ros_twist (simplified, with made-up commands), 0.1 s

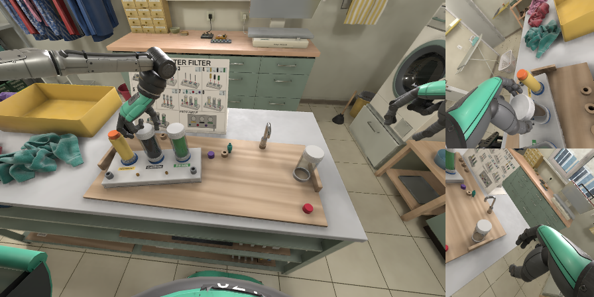R 458 -376 1131, 2 1 -100, 86 50 2, 44, tips 15 17 124, 24 76 125, 7 76 126, -10 40 66, -21 39 60. L 478 316 1033, 0 0 -100, 51 -86 0, 64, tips 15 -7 124, 24 -86 126, 6 -86 125, -10 -40 66, -22 -39 59. Base. Head 7 45. Camera 99 10 1393, 67 9 -73, 12 -99 -1

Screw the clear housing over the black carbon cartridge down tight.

right_twist: {linear: {x: 0.000, y: 0.000, z: 0.000}, angular: {x: 0.00, y: 0.00, z: 0.00}}
right_gripper: {position: 0.045}
right_thumb: {thumb_x: 0.000, thumb_y: 0.000, thumb_z: 0.000}
right_index: {index_x: 0.000, index_y: 0.000, index_z: 0.000}
right_middle: {middle_x: 0.000, middle_y: 0.000, middle_z: 0.000}
right_ring: {ring_x: 0.000, ring_y: 0.000, ring_z: 0.000}
right_little: {little_x: 0.000, little_y: 0.000, little_z: 0.000}
left_twist: {linear: {x: 0.000, y: 0.000, z: 0.000}, angular: {x: 0.00, y: 0.00, z: 0.00}}
left_gripper: {position: 0.054}
left_thumb: {thumb_x: 0.000, thumb_y: 0.000, thumb_z: 0.000}
left_index: {index_x: 0.000, index_y: 0.000, index_z: 0.000}
left_middle: {middle_x: 0.000, middle_y: 0.000, middle_z: 0.000}
left_ring: {ring_x: 0.000, ring_y: 0.000, ring_z: 0.000}
left_little: {little_x: 0.000, little_y: 0.000, little_z: 0.000}
cmd_vel: {linear: {x: 0.000, y: 0.000}, angular: {z: 0.00}}
head: {pan: 0.00, tilt: 0.00}
